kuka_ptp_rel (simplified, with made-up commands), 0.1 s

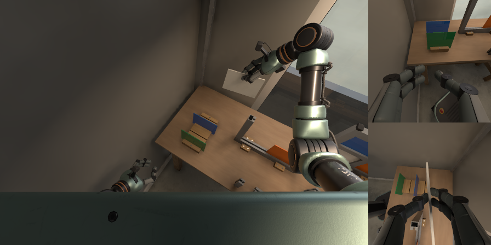R joints 31 19 93 48 -104 38, 602 -237 1197, 26 45 -85, 90 -43 5, 0, tips 0 -8 144, 12 7 146, -12 7 146. L joints -47 3 118 51 -35 19, 304 145 972, 64 -46 -62, -62 -78 -6, 18, tips 0 18 145, 12 -17 146, -12 -17 146. Torso joints 940. Base. Head 0 61. Camera 130 6 1683, 48 0 -88, 0 -100 0

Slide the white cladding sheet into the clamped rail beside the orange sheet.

R: PTP_REL {A1 -0.08, A2 0.06, A3 0.17, A4 0.08, A5 -0.02, A6 0.08}
L: PTP_REL {A1 -0.10, A2 0.00, A3 0.04, A4 0.08, A5 0.05, A6 -0.11}
SET_base({forward -21.5, left -10.6, turn_left -2.20})
